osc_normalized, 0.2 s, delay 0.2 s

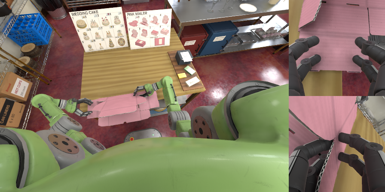R 432 -8 812, -7 93 -36, 69 30 66, 0, tips 18 -4 145, 18 9 145, -18 8 141, -18 -4 145. L 395 347 802, -5 -68 -73, -100 1 6, 59, tips 18 37 147, 18 -37 147, -18 -37 146, -18 38 147. Base. Camera 90 -12 1520, 41 -8 -91, -19 -98 0

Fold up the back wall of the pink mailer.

[0.079, 0.000, 0.033, 0.100, 0.378, -0.189, 1.00, 0.000, 0.000, 0.000, 0.000, 0.000, 0.000, 0.000, 0.000, 0.000, 0.000, 0.004, -0.006, 0.000, 0.000, 0.000, 0.000, 0.000, 0.000, 0.07, 0.000, 0.000, 0.000, 0.000, 0.000, 0.000, 0.000, 0.000, 0.000, 0.000, 0.000, 0.000, 0.000, 0.000, 0.000]
